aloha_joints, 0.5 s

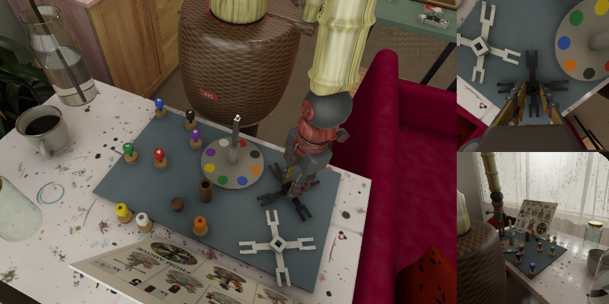R joints -45 27 33 104 -1 15 84, 366 332 46, 0 0 -100, -62 -78 0, 30. Torso joints 262. Camera 783 330 680, -55 -23 -80, -45 89 5
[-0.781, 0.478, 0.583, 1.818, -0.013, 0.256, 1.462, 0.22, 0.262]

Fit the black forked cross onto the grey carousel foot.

[-0.759, 0.258, 0.498, 1.930, -0.002, 0.447, 1.299, 0.15, 0.262]
